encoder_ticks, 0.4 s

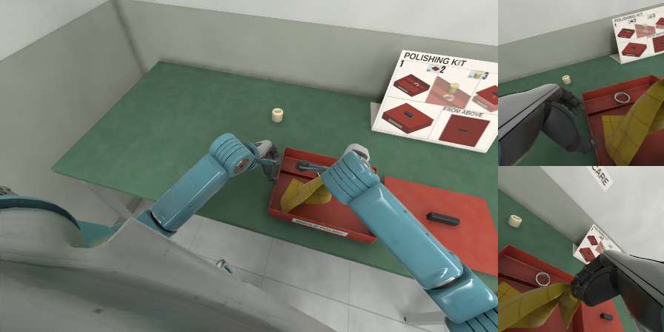R joints 42 10 -63 99 -8 -93 71, 498 -34 197, 22 -4 -97, 96 -19 23, 0, tips 14 40 123, 24 52 126, 6 59 124. L joints 7 13 -18 113 7 -71 54, 461 138 146, 12 -44 -89, -93 -35 5, 56, tips 15 -11 124, 21 -82 126, 4 -82 125. Torso joints 449. Base. Camera 94 34 676, 52 27 -81, 46 -89 0
2522,2163,1332,3177,1953,988,2852,0,14,40,123,24,52,126,6,59,124,2128,2195,1840,3331,2124,1242,2660,56,15,-11,124,21,-82,126,4,-82,125,449,0,0,2048

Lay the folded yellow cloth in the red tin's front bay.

2522,2164,1333,3179,1953,987,2852,0,16,46,121,22,45,123,6,57,123,2086,2197,1818,3322,2119,1274,2828,56,15,-12,124,21,-82,125,4,-82,125,448,0,0,2048
